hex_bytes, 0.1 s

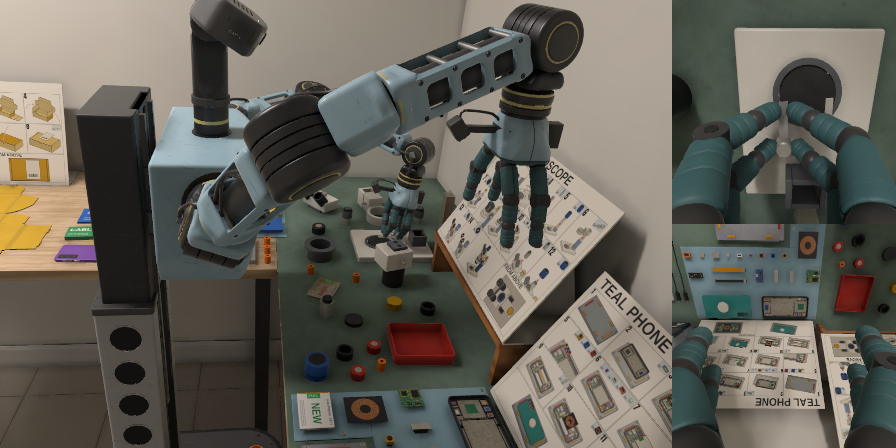R 237 304 655, 0 100 0, -14 0 99, 112, tips 19 -66 131, 19 66 131, -19 66 131, -19 -66 131. L 193 663 1272, -18 98 -3, -12 0 99, 3, tips 19 9 131, 19 -10 131, -19 -13 133, -19 13 133. Base. Camera 1530, 3 46 89, 100 -7 0

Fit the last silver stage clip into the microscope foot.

800800800800800800000800800800800800800800800800800800800800800800800800800F8C800800800800800800800800800800800800800800800
